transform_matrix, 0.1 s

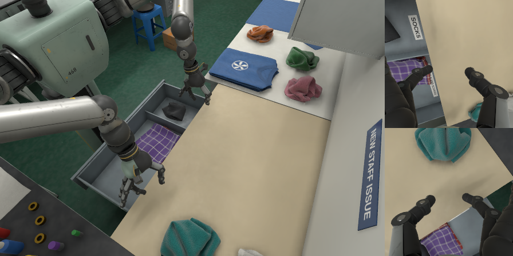R 568 -224 930, 39 -14 -91, -53 -84 -10, 49, tips 0 -34 145, 23 102 129, 0 32 146, -23 103 129. L 523 204 922, 25 -4 -97, 95 -17 26, 59, tips 0 39 145, 23 -103 129, 0 -37 146, -23 -103 129. Base. Camera 832 -357 1592, -32 49 -81, 87 49 -4
right matrix: 0.752 -0.528 0.395 0.568 -0.519 -0.843 -0.139 -0.224 0.406 -0.100 -0.908 0.930; gripper: 0.049; thumb: 0.000 -0.034 0.145; index: 0.023 0.102 0.129; middle: 0.000 0.032 0.146; ring: -0.023 0.103 0.129
left matrix: 0.173 0.952 0.252 0.523 0.985 -0.169 -0.041 0.204 0.004 0.256 -0.967 0.922; gripper: 0.059; thumb: 0.000 0.039 0.145; index: 0.023 -0.103 0.129; middle: 0.000 -0.037 0.146; ring: -0.023 -0.103 0.129
base: 0.000 0.000 0.000

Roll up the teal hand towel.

right matrix: 0.809 -0.395 0.436 0.576 -0.374 -0.917 -0.137 -0.236 0.454 -0.052 -0.890 0.934; middle: 0.000 0.033 0.146; ring: -0.023 0.102 0.130
left matrix: 0.173 0.952 0.252 0.523 0.985 -0.169 -0.041 0.204 0.004 0.255 -0.967 0.922; index: 0.023 -0.102 0.129; middle: 0.000 -0.038 0.146; ring: -0.023 -0.103 0.130
